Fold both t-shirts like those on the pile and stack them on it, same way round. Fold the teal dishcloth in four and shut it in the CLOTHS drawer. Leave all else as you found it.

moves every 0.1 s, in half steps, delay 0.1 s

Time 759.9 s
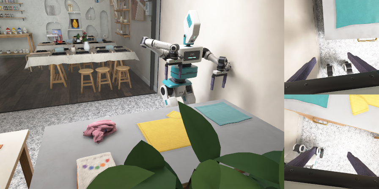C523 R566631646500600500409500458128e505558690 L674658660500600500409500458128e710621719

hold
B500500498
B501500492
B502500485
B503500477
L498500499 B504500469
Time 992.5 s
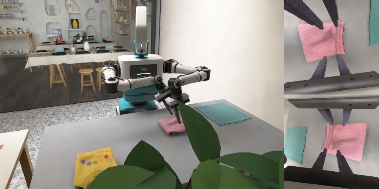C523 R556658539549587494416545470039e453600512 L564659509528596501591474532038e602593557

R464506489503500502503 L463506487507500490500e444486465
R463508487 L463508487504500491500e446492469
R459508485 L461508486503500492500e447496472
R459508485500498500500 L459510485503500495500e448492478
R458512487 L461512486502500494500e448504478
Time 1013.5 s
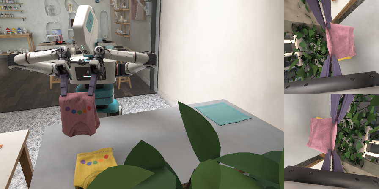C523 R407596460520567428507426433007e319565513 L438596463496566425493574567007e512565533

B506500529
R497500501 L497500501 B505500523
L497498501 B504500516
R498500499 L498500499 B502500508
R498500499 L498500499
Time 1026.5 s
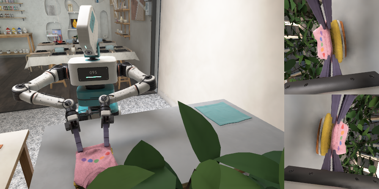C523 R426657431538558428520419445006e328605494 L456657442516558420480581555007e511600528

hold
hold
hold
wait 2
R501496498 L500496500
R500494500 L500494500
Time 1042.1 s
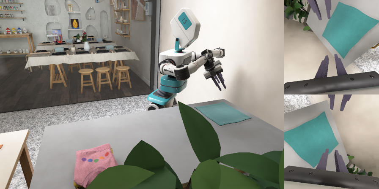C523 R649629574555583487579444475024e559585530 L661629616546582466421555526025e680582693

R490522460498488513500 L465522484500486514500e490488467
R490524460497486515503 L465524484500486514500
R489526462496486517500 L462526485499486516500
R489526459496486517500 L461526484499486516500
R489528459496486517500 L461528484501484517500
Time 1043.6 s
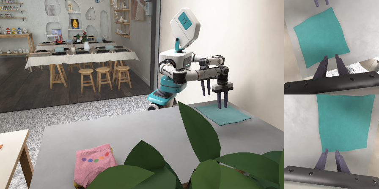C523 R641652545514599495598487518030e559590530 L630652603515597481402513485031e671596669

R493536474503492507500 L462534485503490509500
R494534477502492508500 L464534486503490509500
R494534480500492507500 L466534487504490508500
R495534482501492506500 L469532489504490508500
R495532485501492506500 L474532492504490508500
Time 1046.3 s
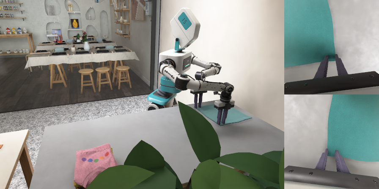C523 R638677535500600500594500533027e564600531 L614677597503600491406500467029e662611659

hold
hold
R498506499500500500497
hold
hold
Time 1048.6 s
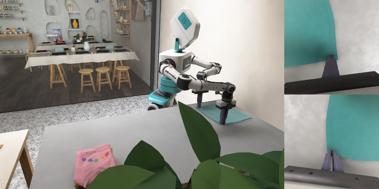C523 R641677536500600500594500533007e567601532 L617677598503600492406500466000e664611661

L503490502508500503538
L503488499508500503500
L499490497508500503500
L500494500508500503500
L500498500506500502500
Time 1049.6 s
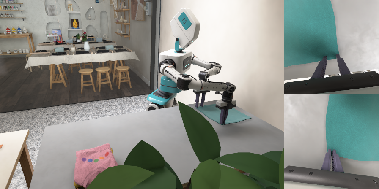C523 R641677536500600500594500533007e567601532 L617676599500600500406500466038e662610659

L501516498
hold
hold
L500510500500500500495
hold
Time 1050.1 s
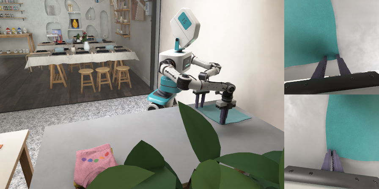C523 R641677536500600500594500533007e567601532 L617677599500600500406500466038e662611659

hold
hold
L503510499500500500495
hold
L504510501502500501494
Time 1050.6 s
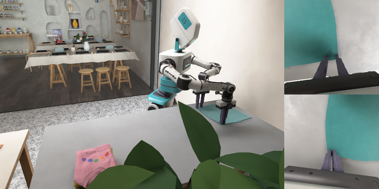C523 R641677536500600500594500533007e567601532 L617677599500600499406500466029e662611659

L506510502
L508510503501500498495
L508510503501500498500
L507510504500500500495
L508510503
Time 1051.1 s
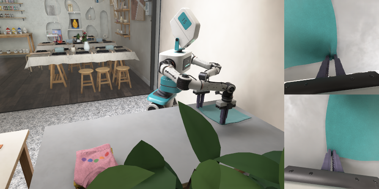C523 R641677536500600500594500533007e567601532 L618677599500600500406500467015e662611659

L508510503503500499495
hold
L508510503501500498496
L509510504
L509510504
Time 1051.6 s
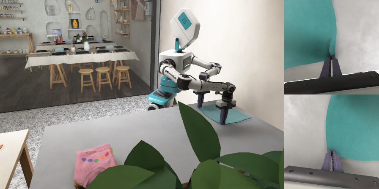C523 R641677536500600500594500533007e567601532 L619677599500600499406500467007e663611660

L509510504
L509510504
L509510504
L509510504
hold
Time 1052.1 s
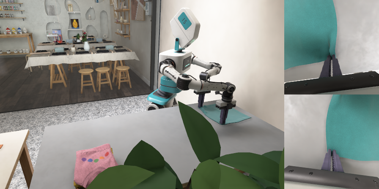C523 R641677536500600500594500533007e567601532 L619677599500600499406500467007e663611661

hold
hold
R502500501e500494500 L507504504
R503492502501500498500e498490499 L508496505502500501500
R508484503 L509488504
R508476503501500498500 L508480503499500502500
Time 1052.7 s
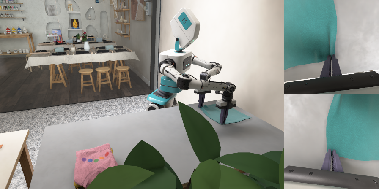C523 R642676536501600500594499533006e567599532 L621676600499600500406499467006e664610662

R511474505502500497500 L508474503
R513472506 L511474505501500503500
R517472507501502498500 L514474507499500504500
R521470509501502496500 L518470509
R525468509 L519470510498502503500
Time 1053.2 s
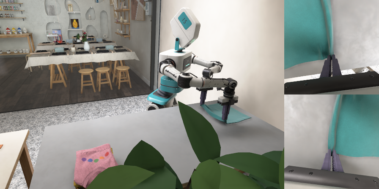C523 R645669538503600501594497533006e568597532 L624670601497600499406497467006e667608664

R527468510502500497500 L522470510499502504500
R532470514503502495500 L528472511499500504500
R538472515502502494500 L532472514499500504500
R541474517501500496500 L535474516499502504500
R545476520501500496500 L539478516499502504500
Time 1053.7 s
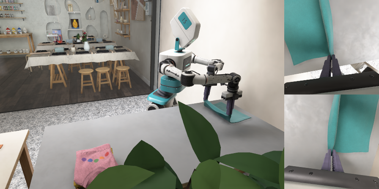C523 R654660542508600503594492532006e575594535 L631661605493600498406492468006e673604673

R549482520502502494500e538488518 L540482519499500504500
R551486521502502494500e537486520 L542486520498500503500
R551490521502500494500e540494524 L545492520498502503500e517496540
R552496522502500494500 L545496520499502504500e517494543
R552502522502502494500 L546500518499500504500
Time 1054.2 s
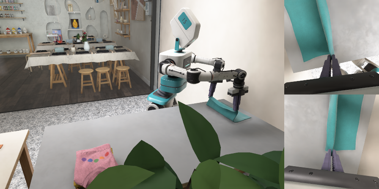C523 R667656547512599504594487531006e584592539 L642657609489599496405489469006e677604681

R551508521502502494500 L545506520499500504500
R549512520 L540512519498500506500
R546516518501502496500 L538516518
R542520516502502494500 L538520515498502503500
R538524515502500494500 L532524514498502503500
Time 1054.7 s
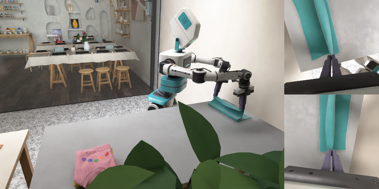C523 R682659553517598506594482529006e596595549 L655659615484599494406483470006e680606692

R534528513502500494500 L529526514499500504500
R532528514 L526526512499500504500
R527528510501502496500 L521528509498502503500
R522528507501502496500 L518528509
R517528504501502496500 L514526507499500502500
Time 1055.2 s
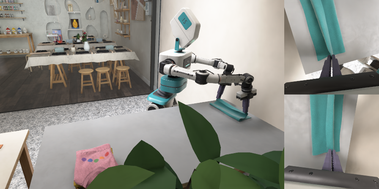C523 R690666557521598508593478528004e601600555 L662667618480598493406479472006e680610698

R513526506501500496500 L511524505499500504500
R512524503501500496490 L509522504
R509522501 L507522504499500502500
R506520502499502497500 L505520503
R506516502499502497500 L505516503499500502500
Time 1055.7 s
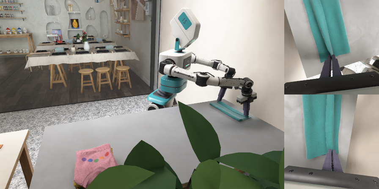C523 R693673558523597508593475528003e603603556 L665673619478597492407477472006e680613700

R503510499501500498500
hold
R500502500
hold
L498502499
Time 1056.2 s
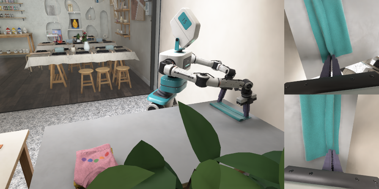C523 R694675558525597509593474527003e602604556 L666675620477597491407476472006e680614701

R497502498 L497502498
R493502496 L494502498
R489504495 L491502496
R487502494e490496486 L489502495
R487502494e492492487 L489502495
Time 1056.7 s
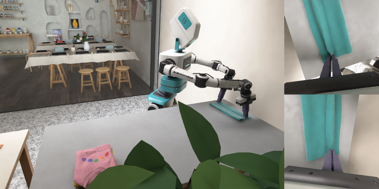C523 R692675558525596509592474527003e600604554 L664675619477597492407476472006e680614700

R487502494 L491502496
R489502495 L491502496
R492504495 L492502497
R495502497
R498502499 L498500499
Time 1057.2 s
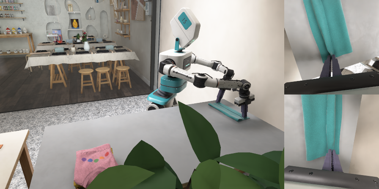C523 R689675556525596509593474527003e598603551 L662675618478597492407476472006e679614699

hold
hold
R500496500 L500494500
R498488499 L498488499
R498484499 L498486499
R498482499 L497484498
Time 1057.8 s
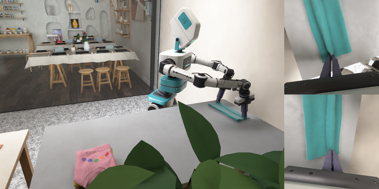C523 R689674556524597509593474527003e597603551 L662674618477597492407476472006e679614698

R497480498 L495482497
R495480497 L495482497
R495482497 L494484498
R492482497 L492484497
R489482495 L489484495
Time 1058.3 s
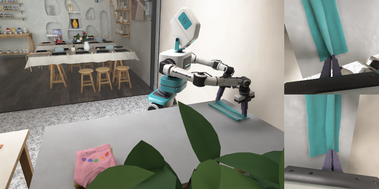C523 R688668556524597509593474527003e596600548 L660669617478597492407476472006e680612697

R486482493 L486484493
R481482492 L481486492
R478484490 L478486490
R478488490 L478488490
R481492492 L481490492
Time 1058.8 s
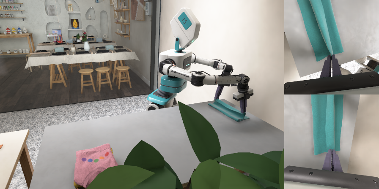C523 R683663553525597508593474527003e590598544 L655664615478597492407476472006e679610694

R489498498 L489498495
R498506499 L497506498e501494498
R502518501 L502516501
R503526502 L503522502
R504528501 L502526504
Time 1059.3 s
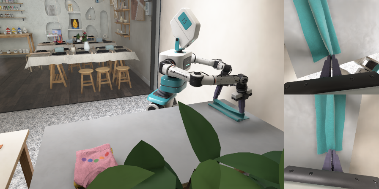C523 R681665553524597509593474527003e589600543 L653666614477597492407476472006e679610694

R504526501 L505524503
R504522501 L505520503
R504520501e505500503 L505518503
R506516502e508502505 L505516503
R508514503e510506507 L505516503
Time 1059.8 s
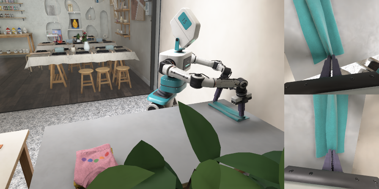C523 R682671553524597509593474527003e590602544 L654671615477597492407476472006e679613695

R506516502 L505514503
R504512501 L505512503
R503506499
L500502500
hold
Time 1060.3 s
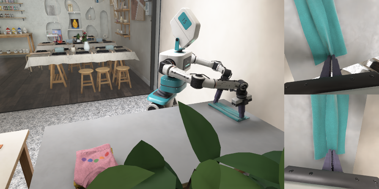C523 R683674554524597509593474527003e592603546 L656674615477597492407476472006e679614696

hold
R498492499 L497492501
R497482498499500502500 L494484498501500498500
R495476497 L492478497502502497500
R492472497498500503500 L491474496502502497500
R489470495 L487472494502500497500
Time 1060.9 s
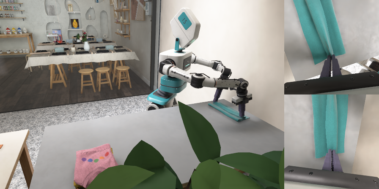C523 R683671553524597508593475528003e592602545 L655672615479597492407477473006e679613694

R486468493499502504500 L483472493503500495500
R481466492499500504500 L481470492502500494500
R480468494499500504500 L479472491502500494500
R478470490498500506500 L476476489503500495500
R474474488498500506500 L473480490503500495500
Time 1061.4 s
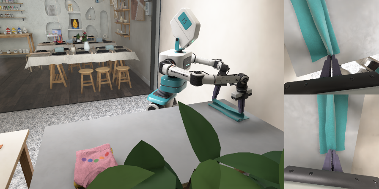C523 R678661552520598507594479528003e589596543 L649663613484599494405483472006e678607687

R470476487497500505500 L470484487503498492500
R464476486496498507500 L467486485503498492500
R461480484497498508500 L463488483503500492500
R459486483498498506500e477486485 L462492482503500492500
R459492483498498506500e478486486 L463496483503498495500
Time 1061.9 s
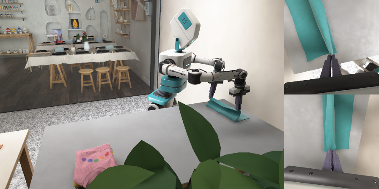C523 R668655548514599505594485529003e583593539 L640659609492600497405491471006e675604677

R461496484497500508500 L467498485503498495500
R465502484497500508500 L470502487502500494500
R468502486498500506500 L472506489502500494500
R470504487498500506500 L473508490501500496500
R474504488498500506500 L478506490501500496500
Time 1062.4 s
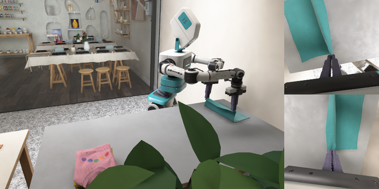C523 R659655544509600503595490530003e578592536 L632659605497600499405497470006e671603670

R478506490498500506500 L482506491
R481506492 L486506493502500497500
L492506497
hold
R500500500499500502500 L500500500
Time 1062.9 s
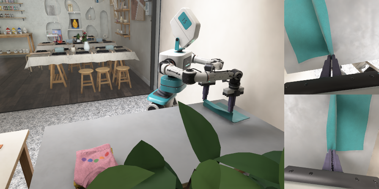C523 R653656541506600502595494530003e575592535 L627661603500600500405500470006e668603665

hold
hold
hold
R508500503 L507500504499500502500
R514500507501500498500 L513500506
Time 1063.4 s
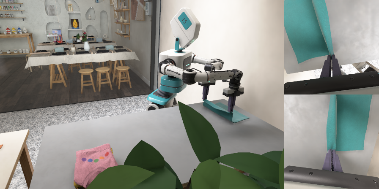C523 R653656541505600501595495530003e575592535 L627661603500600500405500470006e668603665

R521500509502500497500 L517498507498500503500
R522502510 L519498508499500504500
R525504509501500496500 L522500510499500504500
R528504509502500494500 L526500512499500504500
R530504513502500494500 L527498513498500506500
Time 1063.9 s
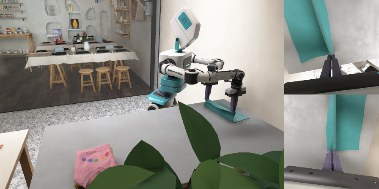C523 R660656543508600503595491530003e579593537 L633661605496600499405496470006e672604670

R532506514501500496500 L530498513498500506500
R533506515502500494500 L532500514498500506500
R534508513502500494500 L532502514498500506500e516500534
R533510515502502494500 L531504515498502506500
R533514515502502494500e519504510 L532506516497502505500
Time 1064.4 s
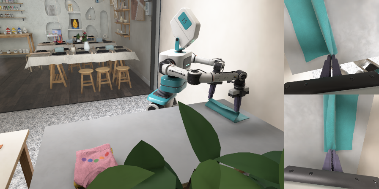C523 R670659548514599505594485529003e585595540 L642661609490599497405489470006e677605681

R533518515502502494500e518504512 L532510516497500508500
R534520513502502494500 L533516515497500508500
R532524514502502494500 L532520514498502506500
R528524511502500494500 L527522513498502506500
R522524510502500494500 L523522513498500506500
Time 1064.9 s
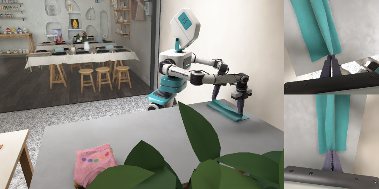C523 R678664552518598507594481528003e590597544 L650664613484598494406483472006e679608689

R519526508502500494500 L519522510498500503500
R517524507502500494500 L516522508498500503500
R513524506501502496500 L514524507499500504500
R511524505501502496500 L511522505499500504500
R509522504501500496500 L508522505
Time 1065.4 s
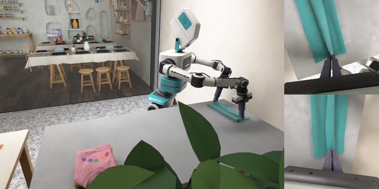C523 R682671554523597508593476527003e592601546 L655671616479598493407478472006e679612694

R508518503 L508520505499500502500
R506514502501500498500 L505516503
R503510502501500498500 L502508501499500502500
hold
hold
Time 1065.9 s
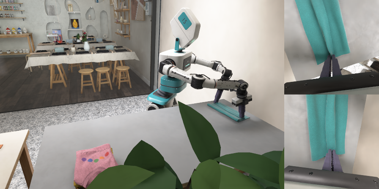C523 R684675554524597508593474527003e592604546 L657675616477597492407476472006e679615697

L500502500
hold
hold
R501502498500500500521 L500500500500500500518
hold
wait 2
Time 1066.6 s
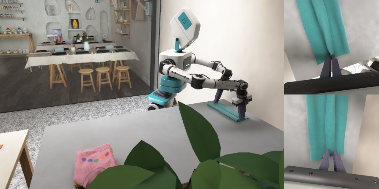C523 R684674554525597509593474527024e593604546 L657675616477597492407476472009e679615697

R498504499
hold
R498502499 L500498500
R498498499 L500496500
R502496501 L504494501
R508498503501500498500 L508496503501500498500
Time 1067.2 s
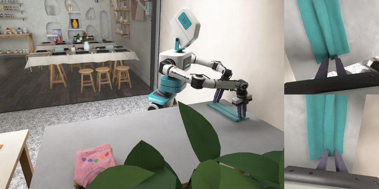C523 R684674554525597508593474527024e592604546 L657674616477597492407476472024e679614697

R513498506 L512500503502500497500
R516498505501500498500 L516500505502500497500
R517498507501500496500 L517498507501500496500
R519498508501500496500 L519498508502500494500
R521498509502500497500 L521500509502502494500
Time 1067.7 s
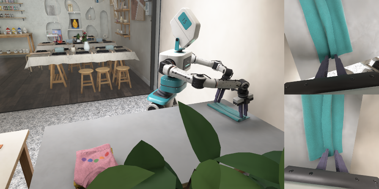C523 R687673556526596509592472527024e594604548 L660674618480598493406479472024e679613697

R523498508503500495500 L522500510502502494500
R525500509502500494500 L525498509502502494500
R527498510502502494500 L525498509503502492500
R528498509502502494500 L527498510503504492500
R528498509503502492500 L527498510503504492500
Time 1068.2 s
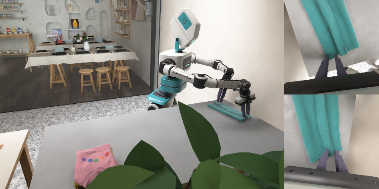C523 R694673558530595511591468526024e598605552 L667673620486599495405485473024e680612699

R523496508502504494500 L523496508503506492500
R514496507502506497500 L517494507502510494500
R510492507504508498503 L513492506502514494503
R504486505506510499500e499488497 L509488504501518496500e504482498
R500480507504512501500 L506482502501518496504
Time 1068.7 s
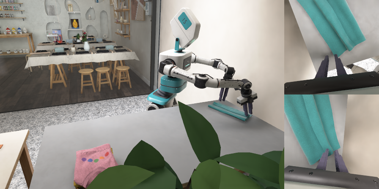C523 R699672561535593512591463521024e600605554 L672672622492600498402492481024e681609699

R498478511503512502500 L506478502501518496500
R498478511503510502500 L503478502499518497500
R496476509504508501500 L504478501499514497500
R496478509504508501503 L503478499499512497500
R496480509503508502500 L500480500501512498503
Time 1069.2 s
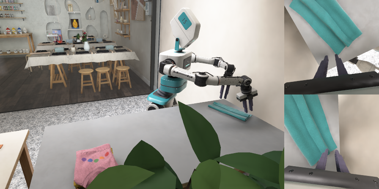C523 R699666563535593512592463510027e599601552 L674666623496600499400496498028e681605699

R498486506502506501500 L502486501501508498500
hold
R500498500
hold
hold
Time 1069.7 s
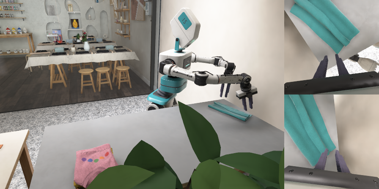C523 R698663564535593512593464505030e599600552 L674663623497600499400497504031e681603698

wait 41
R499500502502500501503 L498500499500500500497
R491500506501506503500 L492500495498496499500
R485500509501512506505 L486500488497492498494
R481500511502516508500 L481498485494488498500
R478500512502518508503 L480498482494486498491
